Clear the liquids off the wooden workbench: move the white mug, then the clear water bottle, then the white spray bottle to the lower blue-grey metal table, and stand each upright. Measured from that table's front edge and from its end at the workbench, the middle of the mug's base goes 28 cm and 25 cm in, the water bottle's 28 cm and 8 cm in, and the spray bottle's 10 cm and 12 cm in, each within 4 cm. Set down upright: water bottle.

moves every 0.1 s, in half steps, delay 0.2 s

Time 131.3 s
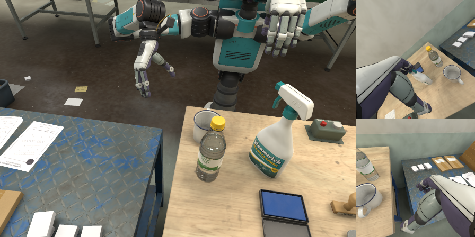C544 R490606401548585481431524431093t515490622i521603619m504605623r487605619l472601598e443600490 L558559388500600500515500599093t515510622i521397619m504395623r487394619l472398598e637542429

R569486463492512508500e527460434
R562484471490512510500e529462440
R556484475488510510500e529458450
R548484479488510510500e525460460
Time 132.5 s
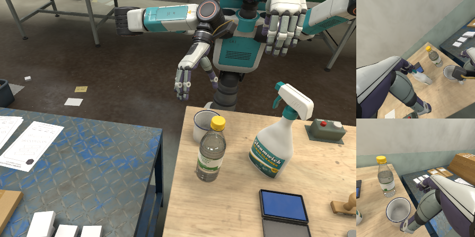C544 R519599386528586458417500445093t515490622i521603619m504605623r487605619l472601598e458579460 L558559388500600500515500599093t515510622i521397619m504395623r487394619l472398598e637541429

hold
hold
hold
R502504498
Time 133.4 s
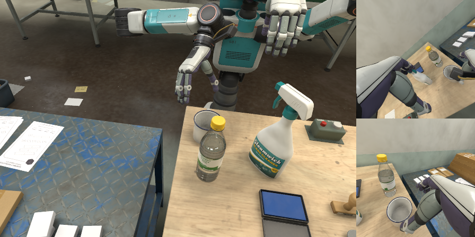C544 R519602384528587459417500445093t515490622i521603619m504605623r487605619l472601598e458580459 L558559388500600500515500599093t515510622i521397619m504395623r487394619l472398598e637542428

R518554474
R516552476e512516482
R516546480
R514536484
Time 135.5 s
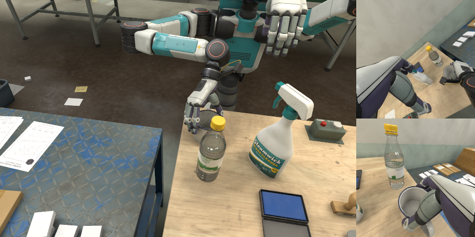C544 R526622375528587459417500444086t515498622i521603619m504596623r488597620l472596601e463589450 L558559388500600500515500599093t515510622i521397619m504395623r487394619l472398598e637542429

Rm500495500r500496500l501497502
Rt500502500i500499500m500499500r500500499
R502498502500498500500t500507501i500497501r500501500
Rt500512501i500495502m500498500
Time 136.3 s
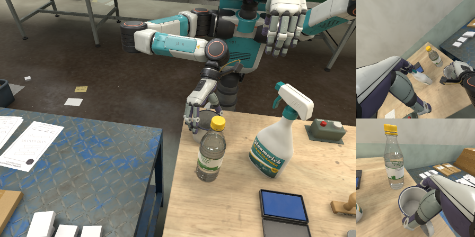C544 R526622375528587459417500444081t515500622i522601620m504592623r488593620l472593603e463589451 L558559388500600500515500599093t515510622i521397619m504395623r487394619l472398598e637542428

R502474502i500496501
R500468504
R500468502
R500474498
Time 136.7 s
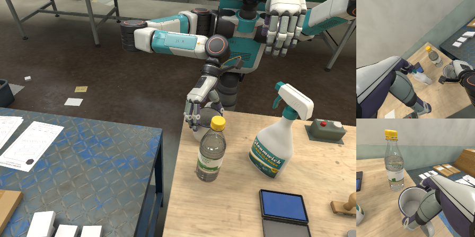C544 R526618375528587459417500444081t515499622i521600620m504591623r488592620l472592603e463588451 L558559388500600500515500599093t515510622i521397619m504395623r487394619l472398598e637542428

R502482498 L502500500
R502488500
hold
R500496502
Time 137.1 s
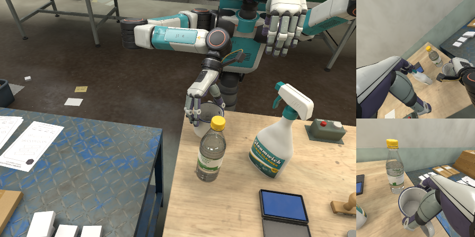C544 R526614375528587459417500444081t515499622i522600620m504591623r488592620l472592603e464586451 L558559388500600500515500599093t515510622i521397619m504395623r487394619l472398598e637542428

hold
R498498502
R494498502
R488498502500502500500
R476498500500504500500
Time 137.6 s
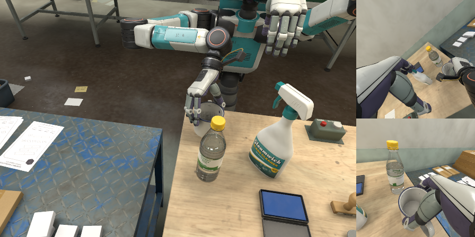C544 R526613375528587459417500444081t515499622i522600620m504591623r488592620l472592603e464585450 L558559388500600500515500599093t515510622i521397619m504395623r487394619l472398598e637542428

R458498499500506502500e480498522
R440496497500506500500e474498532
R424496495500508500500e469502540
R410500495500510500500e467510544
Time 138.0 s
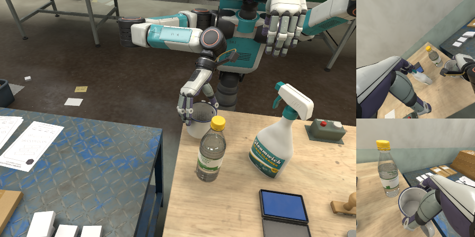C544 R519613374526587458415500447081t515499622i522600620m504591623r488592620l472592603e461586453 L558559388500600500515500599093t515510622i521397619m504395623r487394619l472398598e637542428

R402506495500512500500e467514546
R404514495500514500500e471512544 L500498502
R412528493500514502500
R420546495500512502500t501513501i499497501m501495500
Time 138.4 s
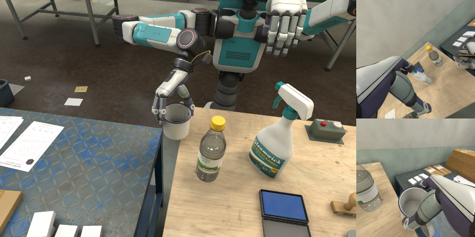C544 R499614373524587456412500453081t515499622i522600620m504591623r488592620l472592603e454587463 L558559389500600500515500599093t515510622i521397619m504395623r487394619l472398598e638542429

R426564497500512500500
R436576497498514500500
R444586497498514500500
R448588497500512500500e494526512
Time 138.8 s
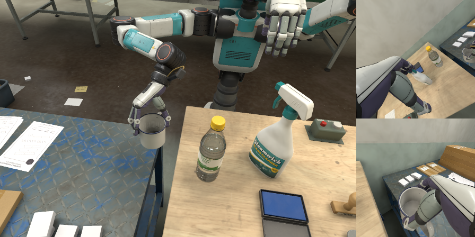C544 R481626371519587454407500462081t515500622i521600620m504592623r488592620l472592603e450592470 L558559388500600500515500599093t515510622i521397619m504395623r487394619l472398598e637542428

R446584497500512500500e494522512
R438574497500512500500e496522510
R428562497500512500500e496520510
R418548497500514500500e496514510
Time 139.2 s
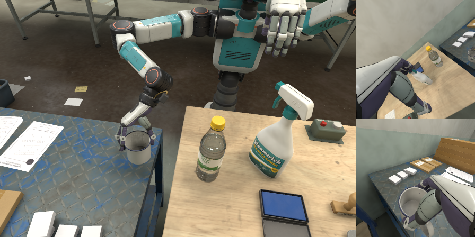C544 R469645370515587452404500471081t515500622i521600620m504592623r488592620l472592603e448599473 L558559388500600500515500599093t515510622i521397619m504395623r487394619l472398598e637542428

R410536495500514502500e496510512
R402522493500512502500e498504506
R398516494500512500500
R398514494498512500500 L500500500
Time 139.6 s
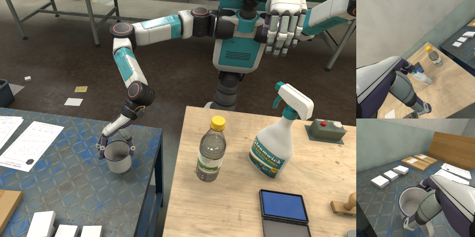C544 R450655369510587451402500480081t515500622i521600620m504592623r488592620l472592603e447602476 L558559388500600500515500599093t515510622i521397619m504395623r487394619l472398598e637542428

R404514495498512500500
R416516497500510500500
R430518497500508502500
R446518495500506502500
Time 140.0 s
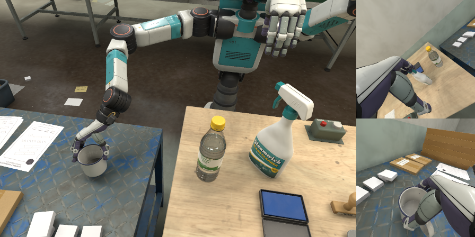C544 R427659368506587450401500489081t515500622i521600620m504592623r488592620l472592603e447604476 L557559388500600500515500599093t515510622i521397619m504395623r487394619l472398598e637542428

R466518495e506502484
R480514496
R490508498
R496504502500502500500
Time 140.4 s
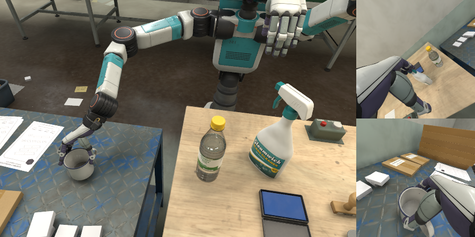C544 R417664366504587450400500492081t515500622i521600620m504592623r488592620l472592603e449605473 L558559388500600500515500599093t515510622i521397619m504395623r487394619l472398598e637542428

hold
R498498504
hold
R500498502
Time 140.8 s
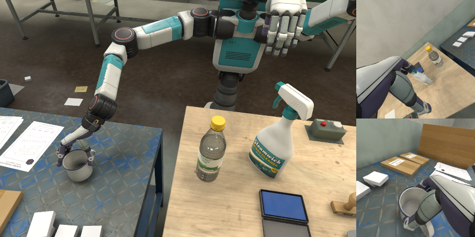C544 R416665366503587450400500493081t515500622i521600620m504592623r488592620l472592603e449606472 L558559388500600500515500599093t515510622i521397619m504395623r487394619l472398598e637542428

R502498500
hold
R502496500
hold
hold
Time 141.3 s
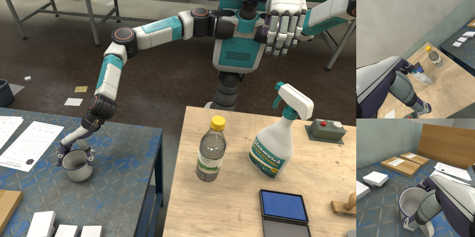C544 R415665366503587450400500493081t515500622i521600620m504592623r488592620l472592603e449606472 L558559388500600500515500599093t515510622i521397619m504395623r487394619l472398598e637542428

R502498502
hold
hold
R500502500
R500508500
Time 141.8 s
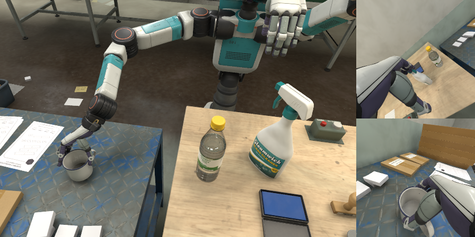C544 R416665366503587450400500493081t515500622i521600620m504592623r488592620l472592603e449606472 L558559388500600500515500599093t515510622i521397619m504395623r487394619l472398598e637542428

R502508502t500512500i500496501m500494500
R500508502
R498510502
R498512502
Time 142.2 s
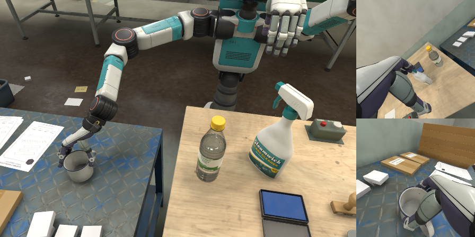C544 R416667366503587450400500493081t515500622i521600620m504592623r488592620l472592603e449607472 L558559389500600500515500599093t515510622i521397619m504395623r487394619l472398598e637542429

R500498500500500500500
hold
R498498502
R500498502
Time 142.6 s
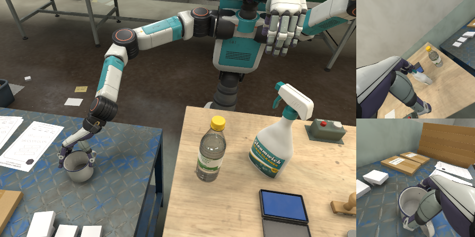C544 R416667366503586450400500493080t516500622i521600620m504592623r488592620l472592603e449607472 L558559388500600500515500599093t515510622i521397619m504395623r487394619l472398598e637542428

R502500500 L502498502
hold
Rt499510501i500497501
R500500500t499504500i500499500m500497500
Rt500500499i500499500m500501500
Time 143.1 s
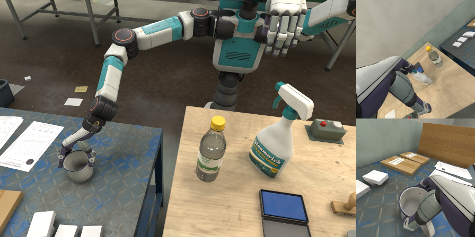C544 R416667366503586450400500493081t515500622i521600620m504592623r488592620l472592603e449607472 L558559388500600500515500599093t515510622i521397619m504395623r487394619l472398598e637542428

Rt500499500i500499500r500501500l500501500
R500500502m500501500
Rt500499500m500501500r500502500l500502499
Rt500499500m500502500r500503500l500502499
Rt500496500m500505500r500505500l500504498
Ri500498500m500504500l500503499
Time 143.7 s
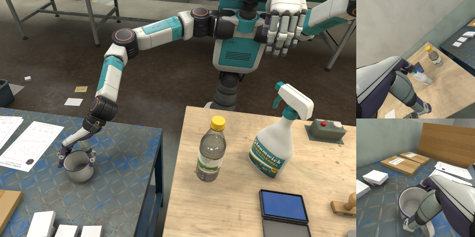C544 R416667366503586450400500493085t515498622i522601620m504593623r488593620l472593603e449607472 L558559388500600500515500599093t515510622i521397619m504395623r487394619l472398598e637542428

Rt500497500
hold
Rt500499500i500502500m500502500r500502500l500501499
Rt500499500i500503500m500505500r500505500l500504498
